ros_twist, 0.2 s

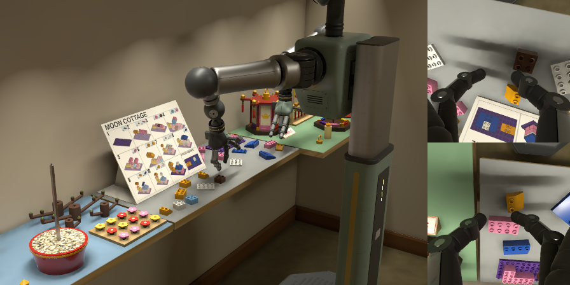R 357 -230 856, 1 -1 -100, -17 98 -1, 31, tips 0 -26 145, 23 101 130, 0 24 146, -23 103 129. L 375 228 846, 2 -25 -97, -10 96 -25, 33, tips 0 25 145, 23 -102 129, 0 -25 147, -23 -102 129. Base. Camera -749 1889 1603, 54 -78 -32, -82 -57 0

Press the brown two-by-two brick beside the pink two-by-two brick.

right_twist: {linear: {x: 0.000, y: 0.000, z: 0.000}, angular: {x: 0.00, y: 0.00, z: 0.00}}
right_gripper: {position: 0.031}
right_thumb: {thumb_x: 0.000, thumb_y: 0.000, thumb_z: 0.000}
right_index: {index_x: 0.000, index_y: 0.000, index_z: 0.000}
right_middle: {middle_x: 0.000, middle_y: 0.000, middle_z: 0.000}
right_ring: {ring_x: 0.000, ring_y: 0.000, ring_z: 0.000}
left_twist: {linear: {x: -0.049, y: 0.101, z: -0.023}, angular: {x: 0.09, y: 0.00, z: 0.04}}
left_gripper: {position: 0.033}
left_thumb: {thumb_x: 0.000, thumb_y: 0.000, thumb_z: 0.000}
left_index: {index_x: 0.000, index_y: 0.000, index_z: 0.000}
left_middle: {middle_x: 0.000, middle_y: 0.000, middle_z: 0.000}
left_ring: {ring_x: 0.000, ring_y: 0.000, ring_z: 0.000}
cmd_vel: {linear: {x: 0.000, y: 0.000}, angular: {z: 0.00}}
